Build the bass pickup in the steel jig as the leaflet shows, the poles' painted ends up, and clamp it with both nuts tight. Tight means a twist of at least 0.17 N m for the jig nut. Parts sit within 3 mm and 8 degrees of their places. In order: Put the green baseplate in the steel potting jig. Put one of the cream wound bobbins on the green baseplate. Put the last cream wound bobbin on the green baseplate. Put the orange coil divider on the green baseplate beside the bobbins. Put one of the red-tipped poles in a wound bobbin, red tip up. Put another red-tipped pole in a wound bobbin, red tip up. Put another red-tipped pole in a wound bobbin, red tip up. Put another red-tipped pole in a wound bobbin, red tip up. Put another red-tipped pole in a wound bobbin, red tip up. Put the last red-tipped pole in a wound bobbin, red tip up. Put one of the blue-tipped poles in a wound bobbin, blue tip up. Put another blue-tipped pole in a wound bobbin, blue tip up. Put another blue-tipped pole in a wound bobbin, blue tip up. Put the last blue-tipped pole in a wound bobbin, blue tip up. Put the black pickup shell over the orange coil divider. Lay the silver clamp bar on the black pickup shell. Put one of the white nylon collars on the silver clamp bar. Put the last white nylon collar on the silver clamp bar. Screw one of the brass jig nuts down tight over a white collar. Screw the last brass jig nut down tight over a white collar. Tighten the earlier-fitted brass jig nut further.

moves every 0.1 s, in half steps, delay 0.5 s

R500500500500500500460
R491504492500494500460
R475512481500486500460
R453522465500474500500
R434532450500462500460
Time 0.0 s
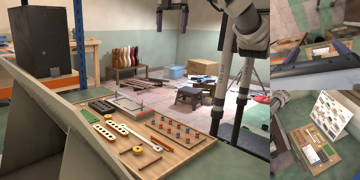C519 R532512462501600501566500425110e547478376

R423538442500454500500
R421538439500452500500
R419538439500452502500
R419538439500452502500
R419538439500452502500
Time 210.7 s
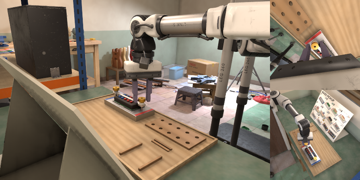C519 R504565409500600501405500469032e575499351

hold
R500500500500506500492
R500500500500540500500e498518498
R500500500500576500500
R500500500500600500500
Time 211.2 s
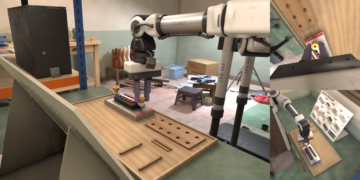C519 R504565409500600501411501455024e575498351

R500500500500612500500
R500500500500616500500
R500500500500616500500
R500500500500616500500
R500500500500616500500
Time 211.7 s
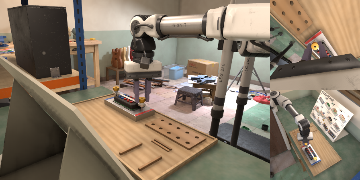C519 R504565409500600501402500482023e575501350

R500500500500616500500
R500500500500616500500
R500500500500616500500e498516500
R500500500500616500500
R500500500500618500500
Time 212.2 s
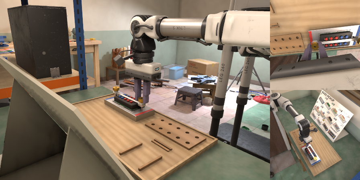C519 R504565409500600501435500576023e574505350

R500500500500618500500
R500500500500616500500
R500500500500616500500
R500500500500616500500
R500500500500616500500
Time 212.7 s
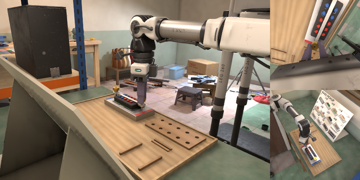C519 R504565409501600501535499594023e574509350

R498500500500616500500
R498500500500616500500
R498500500500616500500
R500500500500616500500e498518500
R500500500500616500500
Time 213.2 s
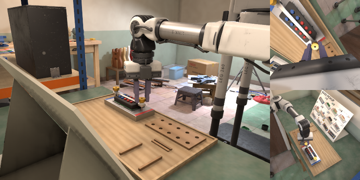C519 R504565409501600501599499513023e574511350

R500500500500616500500
R500500500500616500500
R500500500500614500500
R500500500500600500500
R500500500500578500500
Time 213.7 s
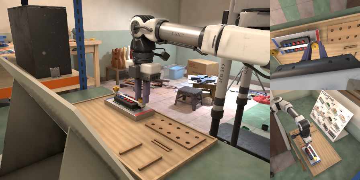C519 R504565409501600500559500420023e573515350

R500500500500544500500
R500500500500516500500
hold
hold
R500500500500500500515
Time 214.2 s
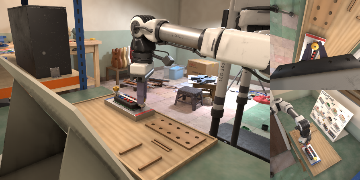C519 R504565409500600500462501407023e573516350

R500500500500500500509
hold
hold
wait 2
R500500500500494500500
R500500500500462500500
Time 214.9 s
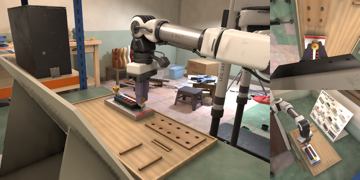C519 R504565409500600500445501417023e573516350

R500500500500426500500e498502500
R500500500500402500500
R500500500500390500500
R498498500500386500500
R498500500500386500500e498500500
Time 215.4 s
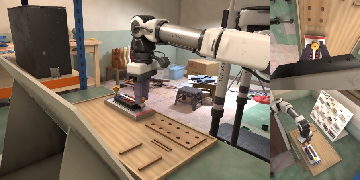C519 R504565409500600500449501414032e573516350

R500500500500386500500
R500502500500386500500
R502502500500386500500
R500500500500386500500
R500498500500386500500
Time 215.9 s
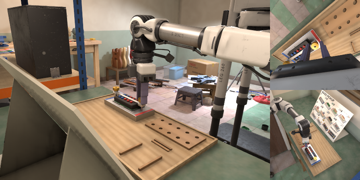C519 R504565409501600500539500408032e573514350

R500498500500386500500
R502500500500386500500
R500500500500386500500e502494500
R500500500500386500500
R500500500500386502500
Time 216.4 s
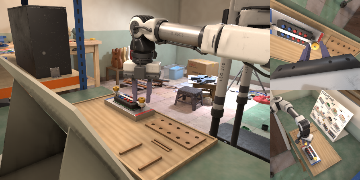C519 R504565409501600500599499488032e573513350

R500498500500386502500e502490500
R500500502500386500500
R500500500500386500500
R500502500500386500500
R500500500500386500500e502490500
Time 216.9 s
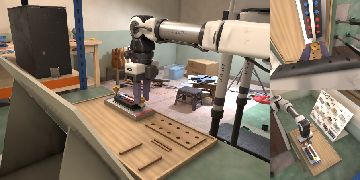C519 R504565409501600501559499581032e574510350

R500500500500386500500
R500500500500386500500
R500500500500386500500
R500500500500386500500e502488500
R500500500500388500500
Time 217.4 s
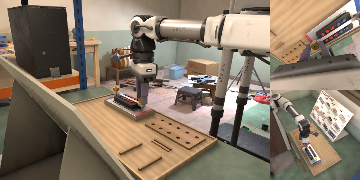C519 R504565409501600501460500591032e574506350

R500500500500398500500
R500500500500416500500
R500500500500444500500
R500500500500468500492
hold
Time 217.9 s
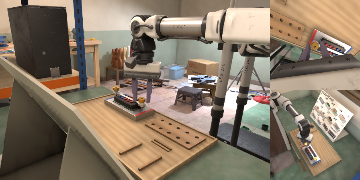C519 R504565409500600501401500510032e575503350

R500500500500496500500
hold
hold
R500500500500500500492
hold
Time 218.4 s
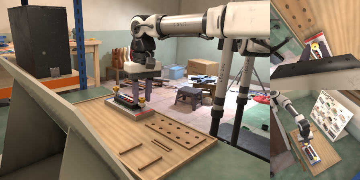C519 R504565409500600501410500455032e575499351

R500500500500500500492
R500500500500506500500
R500500500500536500500
R500500500500570500500e498520498
R500500500500594500500
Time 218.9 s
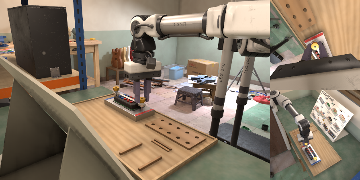C519 R504565409500600501411500455023e575499351

R500500500500604500500
R500500500500606500500
R500500500500608500500
R500500500500608500500
R500500500500608500500
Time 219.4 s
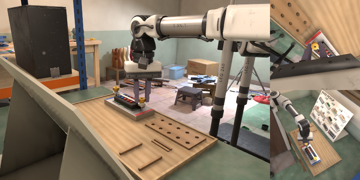C519 R504565409500600501401500488023e575501350

R500500500500608500500
R500500500500608500500
R500500500500606500500
R500500500500606500500e496520499
R500500500500608500500
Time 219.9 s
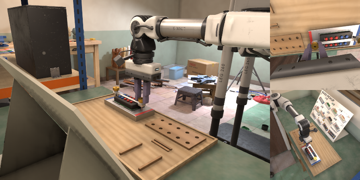C519 R504565409500600501435500576023e574505350

R500500500500608500500
R500500500500608500500
R500500500500606500500
R500500500500602500500
R500500500500596500500
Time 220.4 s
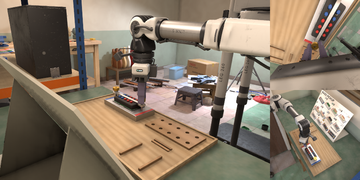C519 R504565409501600501528499596023e574509350

R500500500500592500500
R500500500500592500500e495510503
R500500500500592500500
R498500500500592500500
R500500500500592500500
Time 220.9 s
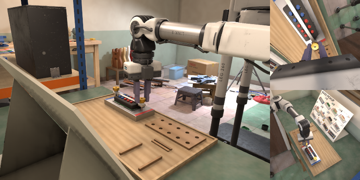C519 R504565409501600501595499532023e574511350

R500500500500594500500
R500500500500594500500
R500500500500592500500
R500500500500592500500
R500500500500592500500
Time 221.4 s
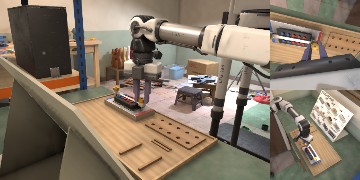C519 R504565409501600501587500451023e573513350

R500500500500588500500
R500500500500576500500
R500500500500546500500
R500500500500518500500
hold
